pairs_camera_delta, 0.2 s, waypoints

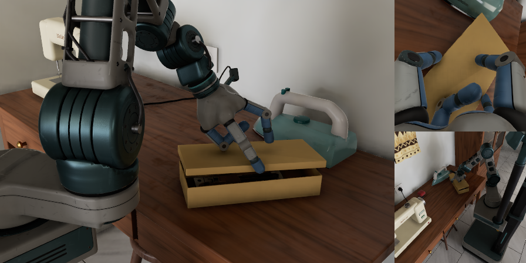R 105 40 922, 53 77 37, 17 33 -93, 122, tips 0 -60 158, 52 0 157, 0 80 157, 24 0 98. Camera 488, -1 -92 -40

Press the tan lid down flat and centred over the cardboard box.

position x=-1 y=+10 z=+3 grip=-15 thumb thumb_x=+0 thumb_y=+11 thumb_z=-1 index index_x=+0 index_y=+0 index_z=+0 middle middle_x=+0 middle_y=-15 middle_z=+2 ring ring_x=+0 ring_y=+0 ring_z=-1
